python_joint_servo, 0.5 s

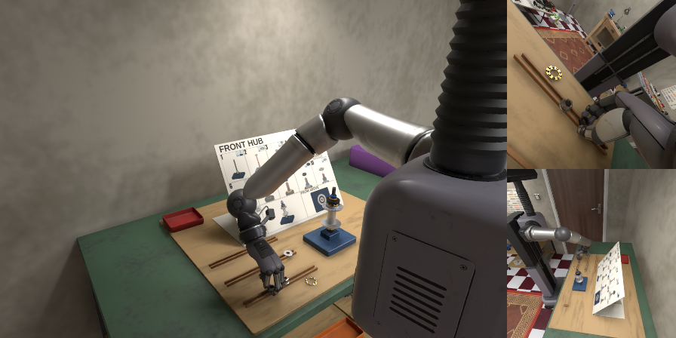R joints 102 25 41 91 -40 -69 -135, 377 -89 27, 0 0 -100, -99 16 0, 10, tips 13 26 105, 21 50 106, 5 49 104, -8 35 49. Torso joints 842. Base. Camera -14 343 549, 67 -65 -37, -70 -72 -1
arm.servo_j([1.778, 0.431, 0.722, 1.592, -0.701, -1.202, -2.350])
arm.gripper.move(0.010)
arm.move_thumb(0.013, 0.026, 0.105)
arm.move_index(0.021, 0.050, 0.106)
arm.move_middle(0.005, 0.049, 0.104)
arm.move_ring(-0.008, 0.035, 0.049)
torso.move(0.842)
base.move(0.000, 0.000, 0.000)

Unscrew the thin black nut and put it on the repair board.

arm.servo_j([1.776, 0.427, 0.720, 1.588, -0.705, -1.200, -2.352])
arm.gripper.move(0.000)
arm.move_thumb(0.013, 0.027, 0.104)
arm.move_index(0.020, 0.050, 0.105)
arm.move_middle(0.005, 0.048, 0.104)
